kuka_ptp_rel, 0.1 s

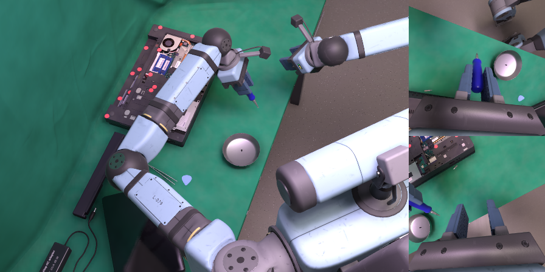R joints 89 42 -101 117 -134 56 -115, 597 -127 919, 61 29 -74, 43 -91 0, 36. L joints 70 20 -71 84 97 -93 -63, 583 22 896, -35 -30 -89, -79 60 11, 19. Torso joints 211. Camera -217 434 2236, 46 -16 -87, -41 -91 -4

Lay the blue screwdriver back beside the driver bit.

R: PTP_REL {A1 0.00, A2 -0.06, A3 0.01, A4 -0.06, A5 0.02, A6 -0.01, A7 -0.01}
L: PTP_REL {A1 -0.33, A2 -1.82, A3 1.25, A4 -4.10, A5 1.43, A6 -0.87, A7 -12.07}
L: GRIP(0.5)
